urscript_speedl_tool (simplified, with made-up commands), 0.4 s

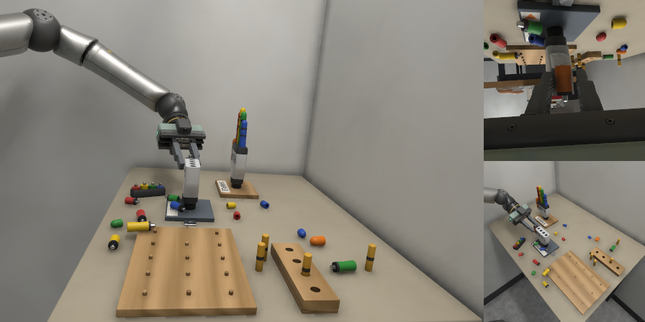R -104 187 818, 36 50 -79, 91 1 42, 27. Base. Camera 281, 2 20 98, 100 -10 0

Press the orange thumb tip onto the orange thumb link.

speedl(in_tool([-0.007, 0.000, -0.004, 0.00, 0.00, 0.00]), a=5)
rq_move(179)
set_base([0.000, 0.000, 0.000])
